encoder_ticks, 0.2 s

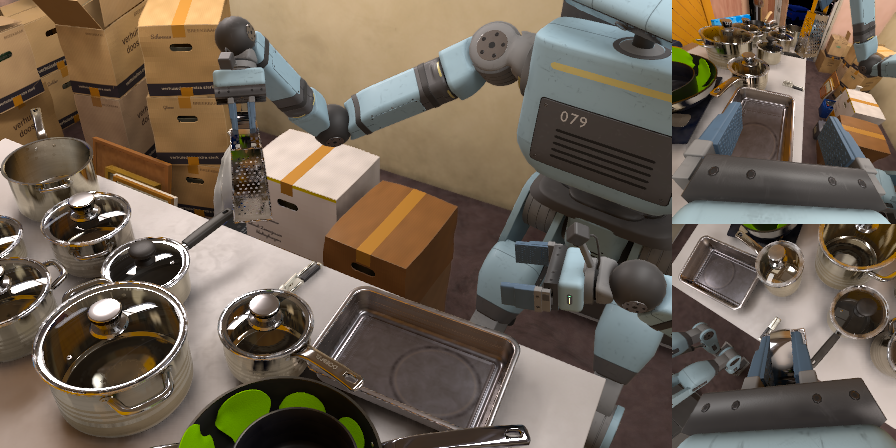R joints 39 48 10 97 80 -107 150, 583 -538 327, 46 50 -73, 74 -67 0, 21. L joints 44 30 -44 115 -100 44 -19, 550 24 249, 24 -95 -21, -97 -25 0, 94. Torso joints 359. Camera 1316 275 947, -61 -49 -62, -62 78 0
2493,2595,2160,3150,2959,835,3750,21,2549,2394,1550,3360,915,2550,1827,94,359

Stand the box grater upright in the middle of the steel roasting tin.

2501,2632,2058,3189,3036,906,3771,0,2549,2395,1550,3360,915,2550,1827,94,359
